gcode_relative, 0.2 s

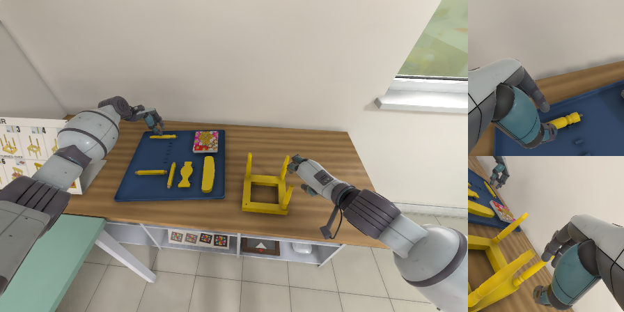R 614 -170 154, 57 7 -82, 64 59 49, 46, tips 22 25 153, 30 91 154, 5 91 154. L 927 462 65, 5 -36 -93, -99 -12 0, 12, tips 21 -35 153, 24 -81 155, 8 -54 93. Base. Head 6 46. Camera 186 8 684, 69 7 -72, 10 -99 0

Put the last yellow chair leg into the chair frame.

T1 G91 G1 X0.0 Y0.0 Z0.0 A0.0 B0.0 C0.0 S45.9
T2 G91 G1 X0.6 Y0.7 Z-4.8 A0.1 B0.1 C0.6 S12.3
